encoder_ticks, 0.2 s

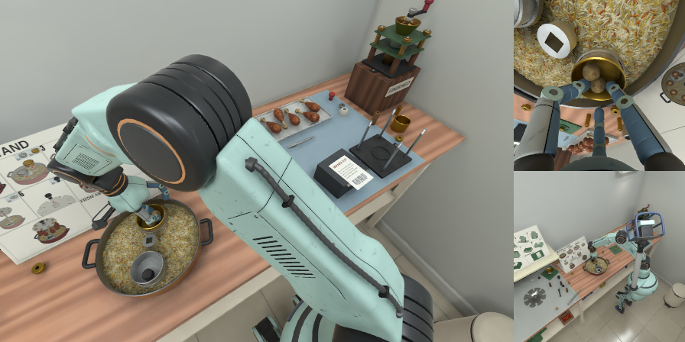R joints -32 36 86 -18 59 45, 460 245 65, -1 -22 -97, 100 -5 0, 42, tips 0 -24 149, 13 13 156, -39 22 147. Torso joints 268. Base. Head -32 52. Camera 37 170 650, 52 -33 -79, -53 -85 0
1680,2459,3029,1847,2723,2565,42,0,-24,149,13,13,156,-39,22,147,268,0,0,2048,1684,2639

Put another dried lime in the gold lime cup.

1680,2459,3029,1847,2723,2565,43,0,-26,149,12,13,156,-39,23,147,268,0,0,2048,1685,2639
